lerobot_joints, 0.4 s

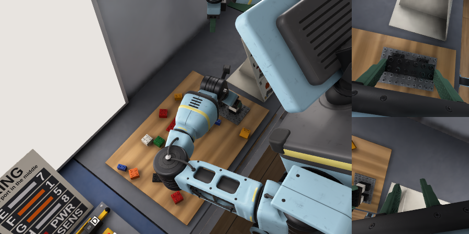R joints 122 31 -77 56 83 -101 -8, 662 -300 935, 0 0 -100, 53 -85 0, 41. L joints 106 13 -88 95 -100 58 -11, 463 -112 803, -1 -53 -85, -100 2 0, 95. Torso joints 347. Base. Camera 154 535 1741, 37 -41 -83, -79 -61 -6
{"right_j1.pos": 121.7, "right_j2.pos": 30.8, "right_j3.pos": -76.9, "right_j4.pos": 55.8, "right_j5.pos": 82.7, "right_j6.pos": -101.4, "right_j7.pos": -7.7, "right_grip.pos": 37, "left_j1.pos": 105.5, "left_j2.pos": 13.1, "left_j3.pos": -88.0, "left_j4.pos": 95.3, "left_j5.pos": -99.6, "left_j6.pos": 58.3, "left_j7.pos": -11.1, "left_grip.pos": 86, "t1.pos": 346.6, "forward.pos": 0.0, "left.pos": 0.0, "turn_left.pos": 0.0}

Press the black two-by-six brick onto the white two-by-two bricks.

{"right_j1.pos": 121.8, "right_j2.pos": 30.5, "right_j3.pos": -76.9, "right_j4.pos": 55.1, "right_j5.pos": 82.7, "right_j6.pos": -101.3, "right_j7.pos": -8.2, "right_grip.pos": 37, "left_j1.pos": 104.8, "left_j2.pos": 12.1, "left_j3.pos": -89.8, "left_j4.pos": 93.3, "left_j5.pos": -99.8, "left_j6.pos": 56.4, "left_j7.pos": -11.8, "left_grip.pos": 77, "t1.pos": 345.6, "forward.pos": 0.1, "left.pos": -0.1, "turn_left.pos": 0.0}
